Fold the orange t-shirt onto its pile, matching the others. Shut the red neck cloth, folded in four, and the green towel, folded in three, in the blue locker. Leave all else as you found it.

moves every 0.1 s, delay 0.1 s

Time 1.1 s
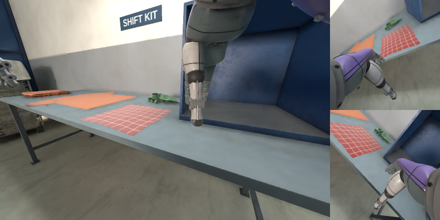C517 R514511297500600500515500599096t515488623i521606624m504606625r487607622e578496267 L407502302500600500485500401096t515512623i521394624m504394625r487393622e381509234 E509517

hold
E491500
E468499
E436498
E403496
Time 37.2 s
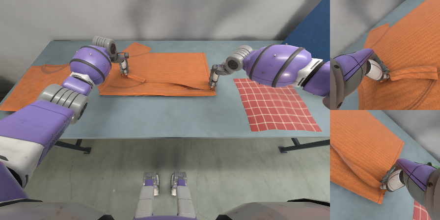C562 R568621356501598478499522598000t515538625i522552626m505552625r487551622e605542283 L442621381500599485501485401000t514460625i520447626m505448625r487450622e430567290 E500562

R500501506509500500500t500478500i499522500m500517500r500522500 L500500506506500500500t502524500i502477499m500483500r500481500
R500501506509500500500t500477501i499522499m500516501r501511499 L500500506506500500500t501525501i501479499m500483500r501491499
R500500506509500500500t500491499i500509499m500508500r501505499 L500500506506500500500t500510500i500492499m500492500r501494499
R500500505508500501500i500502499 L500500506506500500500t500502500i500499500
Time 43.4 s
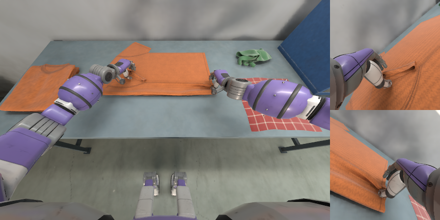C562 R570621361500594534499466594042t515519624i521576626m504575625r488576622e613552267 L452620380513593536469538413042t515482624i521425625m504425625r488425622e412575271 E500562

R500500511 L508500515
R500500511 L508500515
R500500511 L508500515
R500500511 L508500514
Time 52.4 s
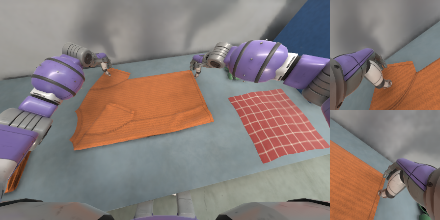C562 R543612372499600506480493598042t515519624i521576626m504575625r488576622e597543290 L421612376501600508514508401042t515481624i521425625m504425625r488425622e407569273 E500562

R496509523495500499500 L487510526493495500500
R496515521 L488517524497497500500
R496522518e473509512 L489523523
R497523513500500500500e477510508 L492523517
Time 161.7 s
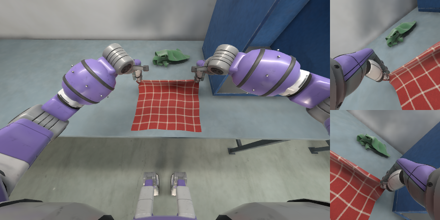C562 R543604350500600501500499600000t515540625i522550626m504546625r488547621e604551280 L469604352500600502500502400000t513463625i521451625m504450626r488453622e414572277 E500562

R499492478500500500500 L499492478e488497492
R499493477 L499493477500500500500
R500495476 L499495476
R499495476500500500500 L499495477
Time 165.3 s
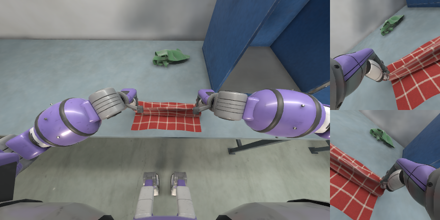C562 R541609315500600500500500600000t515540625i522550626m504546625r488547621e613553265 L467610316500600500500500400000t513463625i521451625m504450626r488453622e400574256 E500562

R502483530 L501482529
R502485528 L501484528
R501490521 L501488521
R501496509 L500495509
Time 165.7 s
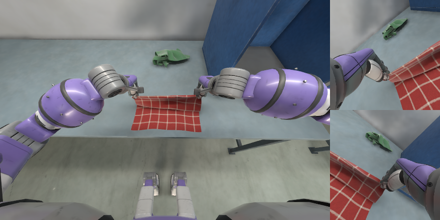C562 R542603327500600500500500600000t515540625i522550626m504546625r488547621e612550271 L468603328500600499500499400000t513463625i521451625m504450626r488453622e404573264 E500562

R500503496 L499503496
R499511483 L498511483
R499517475 L498517475e491502483
R499519472 L499520473e490503480
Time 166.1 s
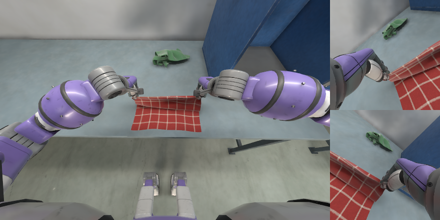C562 R542605324500600500500500600000t515540625i522550626m504546625r488547621e612550270 L467605325500600499500499400000t513463625i521451625m504450626r488453622e404573264 E500562

R499519474 L499520474501500501500e491503480
R499519477501500500500 L499520476502500501500
R499520479502500500500 L499520477502500500500
R499520481503500500500 L499520479502500500500
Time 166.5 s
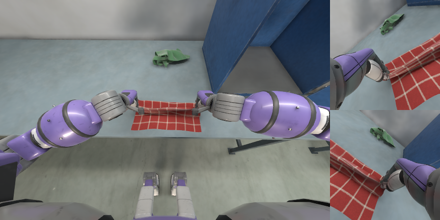C562 R541614313500600501500499600000t515540625i522550626m504546625r488547621e613554265 L467614314500600501500501400000t513463625i521451625m504450626r488453622e400574255 E500562

R499519482503500500500 L498520481502500500500
R500516486 L499517485502500500500
R500512490501500500500 L499512490
R500507495 L500507494
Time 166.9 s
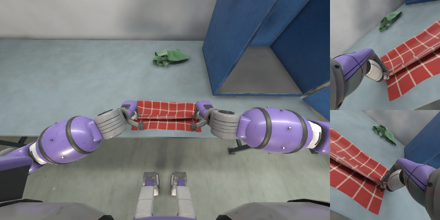C562 R541621307500600505500495600000t515540625i522550626m504546625r488547621e613559261 L467621307500600504500504400000t513463625i521451625m504450626r488453622e398576247 E500562

hold
L500501500500500500500
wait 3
R501500501
hold
hold
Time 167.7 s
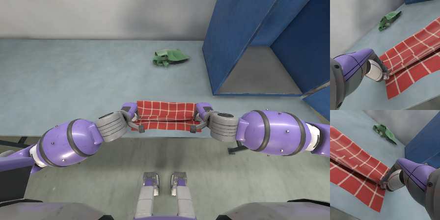C562 R541622306500600505500495600000t515540625i522550626m504546625r488547621e613559260 L467622306500600505500505400000t513463625i521451625m504450626r488453622e398576246 E500562

hold
R500499501498500499500t505539477i496476487m501491494r500503501 L500499500497500500500t507458477i497522488m501513492r499498500
R500496501495500499500t502517492i499497498m500506499r499509501 L500497501495500500500t504480491i499502498m500498497r499492500
R499495502491500500500t500489499i499517501m500524502r499520501e499492511 L501495502492500500500t502508499i500483501m500484500r499481501
R498494502488500500500t499478501i499518500m500526501r500521500 L502494503489500500500t501519500i500478501m499482500r500478501
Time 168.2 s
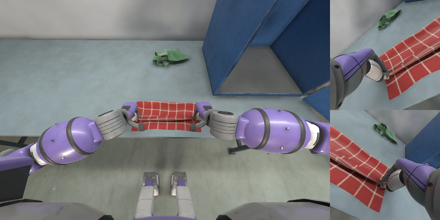C562 R541622306500600502500498600000t516541624i522551626m504548624r487550622e613559261 L467622306500600501500501400000t513462625i521450625m505449626r487451622e398576247 E500562

R497495504488500500500t500473501i499522498m500523500r501515499 L503495506488500500500t501525500i500478499m500482499r501485500
R496497507488500500500t500484501i500513499m500510499r501510499 L504497508487500500500t500515500i500486499m500488499r501490499
R496498509487500500500t500496500i500506500m500502500r500506500 L504497509487500500500t500504500i500495500r500494499
R495499509487500500500t500501500r500504500 L505498510488500500500i500499500
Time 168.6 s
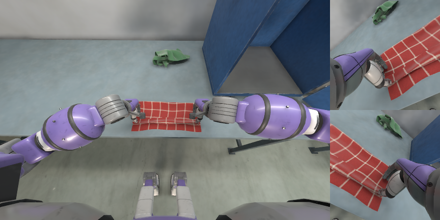C562 R540620307500599484500516599041t515518624i521574625m504575625r488570622e611556267 L468620307500599483501483401039t515481624i521426625m504428625r487430622e402576254 E500562

R494500507489500500500i500499500 L506501508489500499500i500501500r500498500
R495503504490500500500 L506503505490500499500
R496505501492500500500 L504505502493500500500
R496506500495500500500 L504506500495500500500
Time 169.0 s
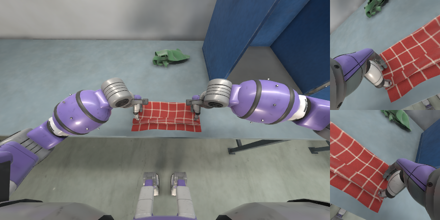C562 R538620309500594467500533594040t515519624i521574625m504574625r488574622e607556273 L470620310501594467500467406040t515481625i521426625m504426625r487425622e407577261 E500562

R498504500 L502504499
hold
hold
R498500498 L502501498
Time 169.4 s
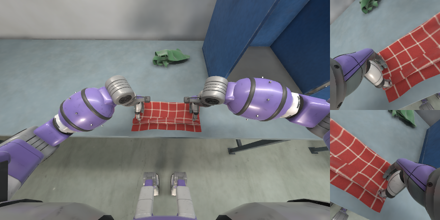C562 R537621309501593463500537593040t515519624i521574625m504574625r488574622e605557274 L471622310501593462500462407040t515481625i521426625m504426625r487425622e408578263 E500562

R495501496 L505501496
R492501493 L508500494e503501503
R491500491 L509500492
R491500490500499501500 L509500491500500501500
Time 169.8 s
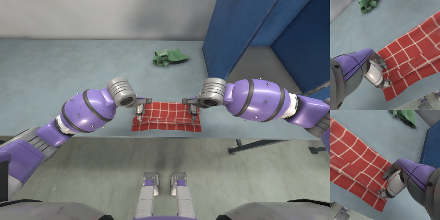C562 R535622308500593463500537593040t515519624i521574625m504574625r488574622e605558274 L473622308501593463500463407040t515481625i521426625m504426625r487425622e409578263 E500562

R492501489e498500501 L507500490
R495501488 L505500489
R496500489 L504501488
R498500487 L503501487
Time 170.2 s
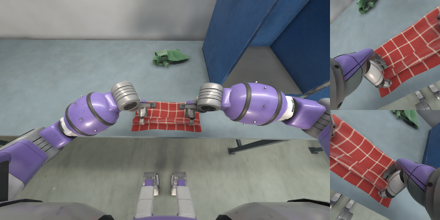C562 R531622303500593463499537593040t515519624i521574625m504574625r488574622e604559275 L476622304500593463501463407040t515481625i521426625m504426625r487425622e411580263 E500562

R498500486 L502500486
R499500486 L500500486
R500500486 L500500487
R500501486499500500500 L501500486
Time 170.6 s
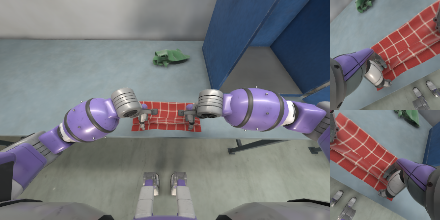C562 R530622297500593463499537593040t515519624i521574625m504574625r488574622e604560273 L477622298500593463501463407040t515481625i521426625m504426625r487425622e410581260 E500562

R500501485 L500500485499500500500
R500500484499500500500 L499500485
R499500483 L499500484499500500500
R499500484499500500500 L499500484498501500500
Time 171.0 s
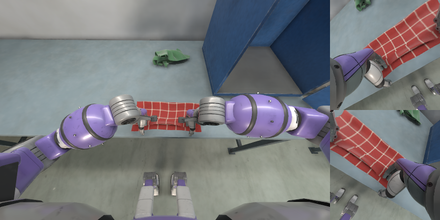C562 R531622291500593462499538593040t515519624i521574625m504574625r488574622e605561271 L477622292500593462501462407040t515481625i521426625m504426625r487425622e409581257 E500562

R500500485498500500500 L499500485
R501500487 L499500487499500500500
R500500489499500500500 L500500489499500500500
R500499492499500500500 L500499491
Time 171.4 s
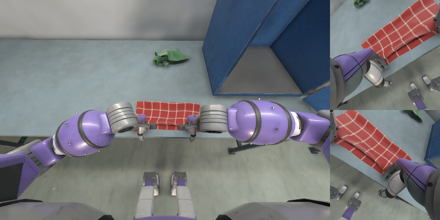C562 R530622284500592460499540592040t515519624i521574625m504574625r488574622e606562269 L477622285500592461500461408040t515481625i521426625m504426625r487425622e407582254 E500562

R501498495498500500500 L500498494498500500500
R502494497 L501494496
R502490498498500500500e502493504 L502490498498500500500
R502487499 L502487498
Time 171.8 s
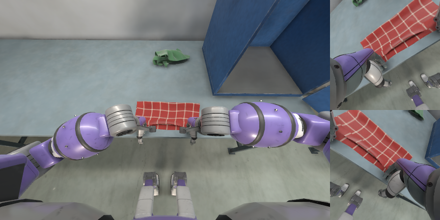C562 R531621281500591459499541591040t515519624i521574625m504574625r488574622e607562268 L477621282500591459500459409040t515481625i521426625m504426625r487425622e407582253 E500562

R502485499498500500500 L502485499499500500500e504499510
R502486500 L502486499499500500500e502496512
R502489500 L502489500e501495511
R501494500 L501494500499500500500e501497507
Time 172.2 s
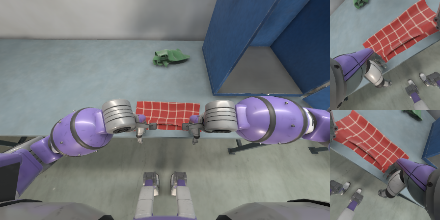C562 R532615281500590457499543590040t515519624i521574625m504574625r488574622e608559270 L478615281500590457500457410040t515481625i521426625m504426625r487425622e408581257 E500562

hold
hold
hold
R499500507502499500500t500503500i500498500m500497500r500497500 L501500508503501500500t500496500i500502500m500502501r500503500
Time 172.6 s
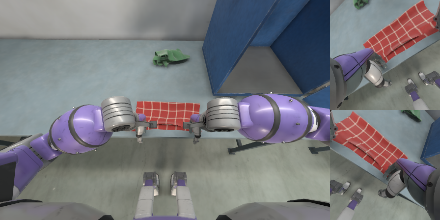C562 R532613281500590457499543590040t515519624i521574625m504574625r488574622e608558270 L478613281500590456500456410040t515481625i521426625m504426625r487425622e409580258 E500562

R496500514505497500500t500508500i500492500m500491500r500492500 L502500515506503500500t500491500i500508500m500508501r500509500
R494501520509496500500t500503500i500496500m500498500r500494500 L503501522509504499500t500489500i500511500m500512500r500511500
R493503524512495501500t501512498i500494499m500497499r500495500 L504502526511505498500t501489498i500506499m500503499r500505500
R493504524513494501500t500501500i500498500m500497500 L503504527513506499500t500499500i500501500m500502500r500502500
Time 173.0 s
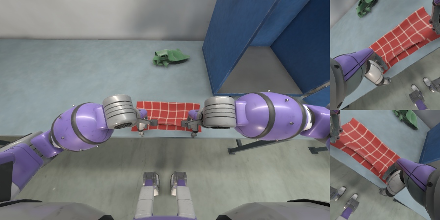C562 R530613288501594465495535594029t515525624i521569625m504569625r488568622e607558271 L479613289499594466496466406022t515472625i521434625m504434626r487434622e409580260 E500562

R493505523513494501500t500503500i500496500m500495500r500496500 L503506525513506499500t500499500i500501500m500501500r500502500
R493506521513494501500t499501501 L503507522513506499500t501485495i499510497m500507498
R494508518513494501500t499503500i500496500m500497500r500497500 L503508519513506498500t499500500i500501500m500502500
R495512516512494502500t501515496i500492498m500495499e500503497 L503512517512505498500t500496499i500501500m500501500
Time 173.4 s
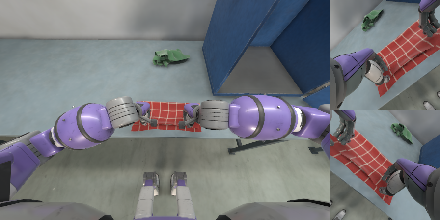C562 R527616298502599484486516598021t515529624i521565625m504565625r488564622e605560272 L480616300498599484486484402009t516463622i521440624m504438624r487437622e407579260 E500562

R496516514511495502500t500501500i500499500m500498500e500504496 L503516515511504498500t501490497i500505499m500503499
R497516511508497501500t501508498i500496499m500497499 L503516512508503498500t500502501i500499501m500501500
R498514507505498501500t499494502i500503501m500501500 L502514508506502499500t501494498i500504499m500503499
R499508503503499501500 L500508503t499511503i500496501m500498501
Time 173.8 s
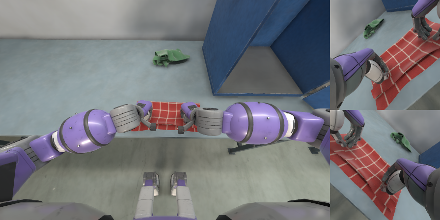C562 R525622304501600498479502598009t516536623i521560624m504561625r488563622e605562270 L482622307500600498480498402005t516460622i521440624m504439624r487437622e406579257 E500562

Rm500502501 L500502500i500498501
L500500500
hold
hold
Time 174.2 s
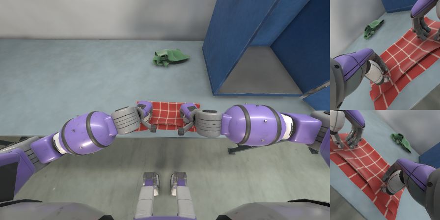C562 R525624305501600500479500598016t515531624i521562625m504563625r488563622e605563269 L482624307500600500480500402016t515468624i521438626m504437625r487437622e406579256 E500562

R500501500 L500501500
hold
R500501500 L500502500
R500501500 L500502500
R500502500
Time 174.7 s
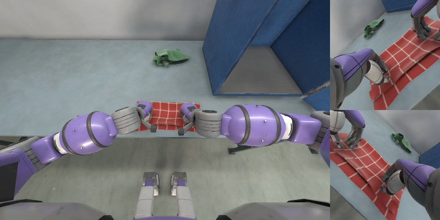C562 R525624305501600500479500598016t515531624i521562625m504563626r488563622e605563269 L482624307500600500480500402016t515468624i521438626m504437625r487437622e406580256 E500562

L500501500
R500501500 L500502500
hold
R500502500 L500502500i500499500
Rt501499500 Lt500501500
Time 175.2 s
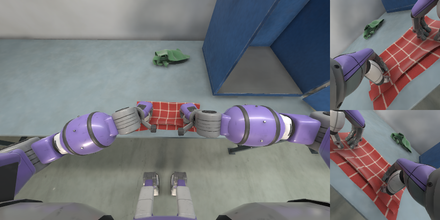C562 R525625305500600500479500598016t514532624i521562625m504563625r488563622e605563269 L482625307500600500480500402016t515469624i521438625m504437625r487437622e406580256 E500562

hold
R501501501
Li501499500
Lt501501501
R500501500
hold
R500501499t501495501i500503501m500503500r500503500 L500502499t501504500i500496500m500497500r500497500
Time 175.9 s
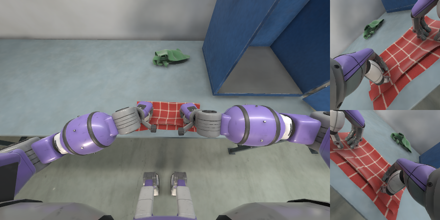C562 R525625305500600500479500598016t515531624i521563625m504563625r488563622e605563269 L482625307500600500480500402016t515469624i522437625m504437625r487437622e406580256 E500562

R501501496t501488500i500509500m500509499r500509500 L499501496t501511500i499491500m500491500r500491500
R502501493t501480500i500514500m500514500r500511500 L498501492t501519500i499486500m500486500r500486500
R502501491t500474499i500520499m500517500r500513500 L498501490t501526499i500484500m500483500r500485500
R502501490t500471498i500520500m500518501r500515500 L498501490t500530497i500483500m500482500r500483500
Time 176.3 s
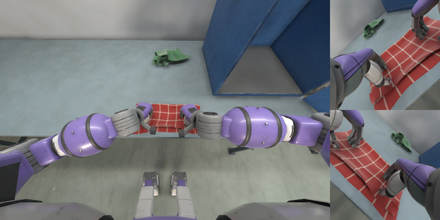C562 R526625303501600500479500598039t516519624i521573625m504573625r488572622e605564268 L481625305500600500480500402038t516480624i521427625m504427625r487426622e405580254 E500562

R502501490t499469496i500519500m500519500r500517500 L498501491t500531496i500482500m500482500r500483500
R502501491t499484498m500518499r500517500 L498501491t500523496i500483500m500485500r500485500
R502501491t499500501m500515499 L498501491t500502501i500487499m500488500
R502501492t499509503m500510499 L498501492t499491503i500496500m500492500
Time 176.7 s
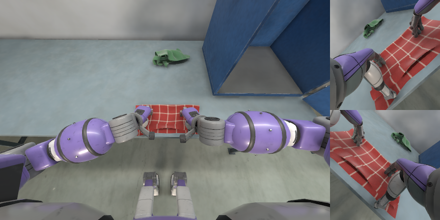C562 R527625299500600500479500598091t515489622i521594625m504595625r488593622e606564266 L480625301500600500480500402092t516513621i521405625m504406625r487406622e404579252 E500562

R501501495t500508502 L499502495t499488503i500501500m500495500
Rt500505501m500502500 Li500503500m500498500
R500501500m500499501 Lm500501500
Ri500499500m500497501 Li500501500
Rm500496501 L500501500m500503501
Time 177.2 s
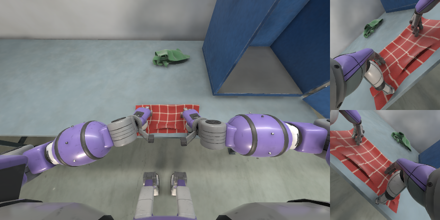C562 R527625297500600500479500598085t515499624i521595625m504601625r488596622e607564265 L480625299500600500480500402083t515501624i521405625m504401624r487404622e403579250 E500562

Rm500495501 Lm500503501
Rm500495501 Lm500504501
Rm500494501 Lm500505501
R501501500t500503500i500496500m500496500r500498500 L499500500t500495500i500504500m500504500r500501499
R502495502499501500500t500508500i500491500m500492500r500492500 L498494503t500490500i500509500m500508500r500507499
R504488505499503500500t500512500i500487500m500488500r500489500 L496488507499498500500t500486500i500513500m500512500r500511500
R507484511500504500500t500511500i500487500m500488500r500489500 L494484512499497499500t500487500i500513500m500512500r500513500
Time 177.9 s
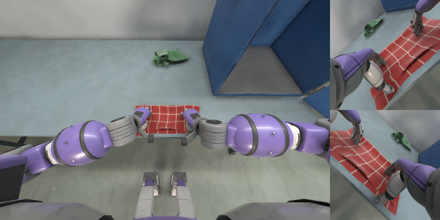C562 R528624297501600500479500598076t515502624i521591625m504595625r488593622e607564265 L480624300500600500480500402074t515497624i521409625m504406625r487406621e403579251 E500562

R510486516500505500500t500511500i500488500m500488500r500488500 L492485516500496499500t500488500i500512500m500512500r500513500
R513492520500505500500t500510500i500488500m500488500r500488500 L490491519500495500500t500490500i500512500m500512500r500512500
R516497523500505500500t500510500i500495500m500488500r500488500 L489498521500495500500t500491500i500505500m500512500r500511500
R518499526500505500500t500508500i500495500m500495500r500495500 L489500524500495500500t500498500i500505500m500505500r500505500
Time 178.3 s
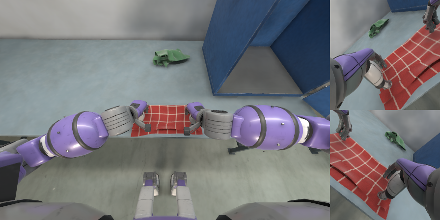C562 R532618304500600500486500599047t515515625i521575625m504579625r488578622e609560266 L476618306500600499486500401044t515482624i521425625m504421625r487423621e402577254 E500562

R518500528500504500500t500503500m500495500r500496500e505487502 L489500524500495500500t500499500m500505500r500504500
R516501528500504500500t500503500m500497500e503489504 L490500524500496500500i500502500m500501500
R514501527500505500500t501506498i500496499 L491501524500496500500t501487498i500507499m500504499r500501500
R511505525500505500500t500502500i500499500 L492506522500496500500t500498500i500501500m500501500
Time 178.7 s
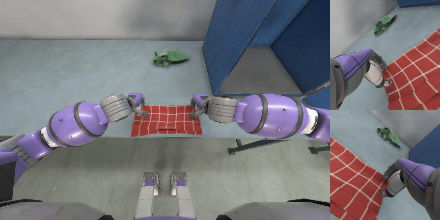C562 R539619316500600500493500600034t515522625i521570625m504571625r488571622e611556267 L471618317501600499493499400034t515478624i521430625m504429625r487429622e402575257 E500562

R507510523500504500500i500501500 L494510519501496501500t500491498i500505499m500504499e504501507
R504513517500503500500 L497513514501497500500t499505501i500497501m500500501
R502513511 L498513509500498500500
R501509505501501500500 L499508505
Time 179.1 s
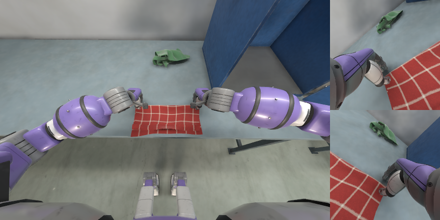C562 R543622325500600499499501600031t515524624i521570625m504570625r488570622e610556269 L469622325500600499498499400023t515471623i521433625m504432625r487429622e404576260 E500562

Li500499500m500499500
hold
hold
hold
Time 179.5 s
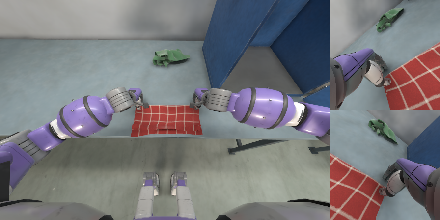C562 R543624327500600500500500600031t515524625i521570625m504570625r488570622e609557269 L469624326500600499499499400031t515476624i521430626m504430625r487429622e405576260 E500562

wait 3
R499500497 L500501498500499500500
R498500495 L500501496501498500500
R498500496
hold
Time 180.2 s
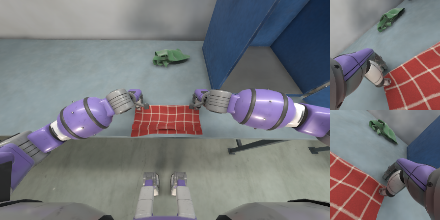C562 R542624325500600500500500600031t515524625i521570625m504570625r488570622e609558269 L469624325500600500501500400031t515476624i521430626m504430625r487429622e405577259 E500562

L500500500
R500500500
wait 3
R500501500 L500501500
R500502500 L500502500
R500503500 L500503500
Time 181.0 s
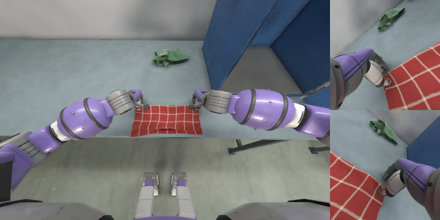C562 R542624325500600500500500600031t515524625i521570625m504570625r488570622e609558268 L469624325500600500501500400031t515476624i521430626m504430625r487429622e405577259 E500562

R500503500 L500503500
hold
hold
Rt500499500
hold
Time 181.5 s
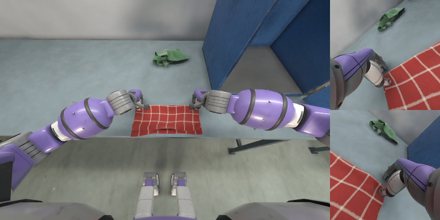C562 R542625325500600500500500600031t515524624i521570625m504570625r488570622e609558269 L469625325500600500501500400031t514476624i521430626m504430625r487429622e405577259 E500562

Rt501499500
Lt501500501
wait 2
R500502499t501502500i500498500m500497500r500497500 Lt501497500i500503500m500503500r500503500
R500502497t500504500i500496500m500495500r500494500 L499503497t501493500i500505500m500505500r500505500
R500502494t500504500 L499502494i500505500m500505500r500505500
R500502493t500504500i500496500m500495500r500494500 L500502493t500494500i500506500m500505500r500505500
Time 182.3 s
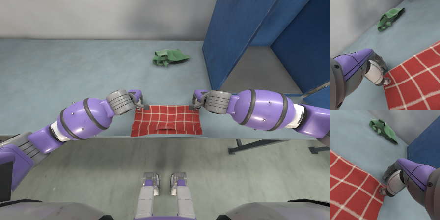C562 R542625324500600500500500600025t515527624i521568625m504567625r488566622e609558268 L469625324500600500501500400024t515473625i521434626m504433625r487433622e405577259 E500562

R501502493t500502500i500496500m500495500r500494500 L500502494t500495500i500506500m500505500r500505500
Rt500502501i500496500m500495500r500494500 L500502495t500495500i500506500m500505500r500505500
Rt500501501i500496500m500495500r500494500 Lt500496500i500506500m500505500r500505500
R500502499t500501501i500496500m500495500r500494500 Lt500495500i500506500m500506500r500505500
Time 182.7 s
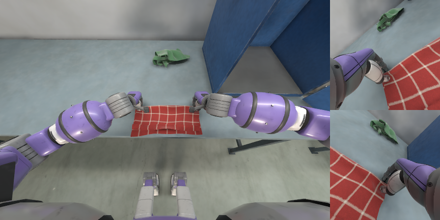C562 R542625322500600500500500600015t515532624i521563625m504561625r488559622e610558267 L469625322500600500501500400011t515465625i521440626m504439626r487439622e404577257 E500562

Rt500503500i500496500m500495500r500494500 L499503500t500495500i500507500m500506500r500505500
Rt500504500i500496500m500495500r500494500 Lt501494500i500509499m500506500r500505500
Rt500504500i500495500m500495500r500494500 Lt501498499i500509498m500507499r500505500
Rt500504500i500495500m500494500r500494499 L499503500i500505498m500507499r500505500
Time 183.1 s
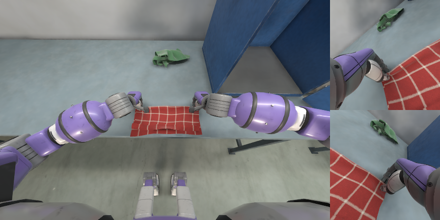C562 R542625322500600500500500600007t515535624i521558625m504556626r488552622e610558267 L469625322500600501501501400005t514464626i522444627m504445626r487445622e404577257 E500562

Rt500505500i500495500m500494499 L499502500m500507499r500505500
Rt501506500i500494500m500494499 Lt501498499i500501499m500504499r500506500
Rt501505499i500493499m500495499r500499500 L500502500t502482494i499511496m500504497
Rt501501499i500492498 Lt504466484i498520491m501508494
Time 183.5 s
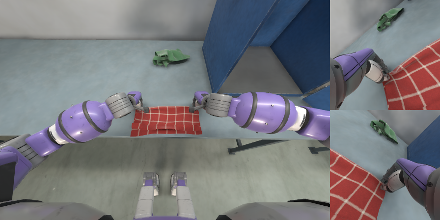C562 R542624322500600500500500600001t514537625i521554626m504550626r488547621e610558267 L469625322500600500501500400000t515464625i522447625m504450626r487451622e404577257 E500562

R501503500500500500500t501512497 Lt507457475i497525487m501512492
Rt503529489i498485494m501493496
Rt506543478i497477488m501489493 Lm500512493
Rt507545473i497474486m501487492
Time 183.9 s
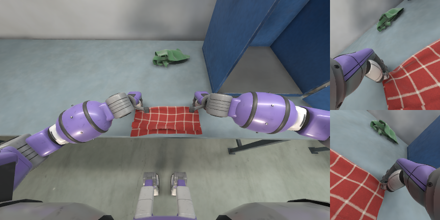C562 R542624322500600500500500600000t515540625i521552626m504549626r488547621e610558267 L469625322500600500501500400000t515461624i521449625m507449625r487453622e404577257 E500562

Ri497473485m501485491
Ri497474486
hold
hold
